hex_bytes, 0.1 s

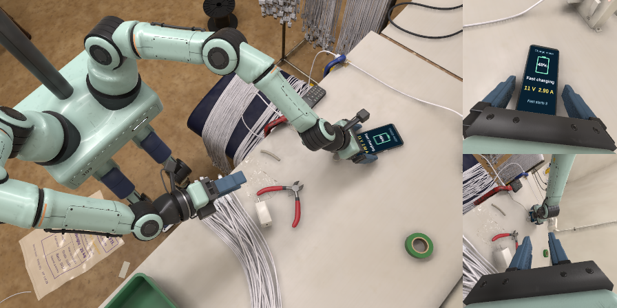R -80 779 269, 82 34 46, 38 -92 0, 35. L 267 968 434, 67 72 20, 28 1 -96, 94. Camera 986, -11 91 40, 99 12 0

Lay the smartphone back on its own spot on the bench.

800800800800800800A1783E7FF7C0800800800000
